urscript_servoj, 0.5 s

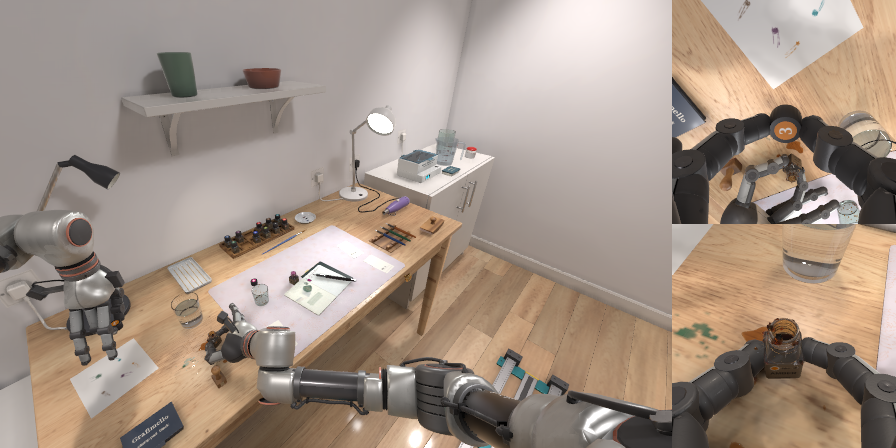R joints 35 15 -67 81 -1 -29 126, 691 39 774, 70 54 -46, 66 -74 13, 17, tips 0 -19 144, 23 88 140, 0 16 145, -23 87 141. L joints 77 23 -65 50 -112 97 11, 706 214 914, 0 -1 -100, 97 -22 0, 15, tips 0 18 144, 23 -78 145, 0 -15 146, -23 -78 145. Torso joints 671. Base. Camera 131 -38 1423, 76 -36 -53, -43 -90 0
servoj([0.6120, 0.2608, -1.1730, 1.4163, -0.0188, -0.5036, 2.2022]) # right
rq_move(221) # right
set_thumb([0.000, -0.019, 0.144]) # right
set_index([0.023, 0.088, 0.140]) # right
set_middle([0.000, 0.016, 0.145]) # right
set_ring([-0.023, 0.087, 0.141]) # right
servoj([1.3355, 0.3965, -1.1296, 0.8787, -1.9585, 1.6865, 0.1851]) # left
rq_move(224) # left
set_thumb([0.000, 0.018, 0.144]) # left
set_index([0.023, -0.078, 0.145]) # left
set_middle([0.000, -0.015, 0.146]) # left
set_ring([-0.023, -0.078, 0.145]) # left
set_torso([0.671])
set_base([0.000, 0.000, 0.0000])

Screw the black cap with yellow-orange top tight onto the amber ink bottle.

servoj([0.6834, 0.3084, -1.2004, 1.5445, 0.0705, -0.6036, 2.2207]) # right
rq_move(251) # right
set_thumb([0.000, 0.011, 0.127]) # right
set_index([0.023, 0.079, 0.145]) # right
set_middle([0.000, -0.029, 0.114]) # right
set_ring([-0.023, 0.089, 0.140]) # right
servoj([1.3592, 0.2352, -1.1583, 0.8299, -1.9647, 1.6853, 0.1385]) # left
rq_move(255) # left
set_thumb([0.000, 0.000, 0.137]) # left
set_middle([0.000, 0.013, 0.131]) # left
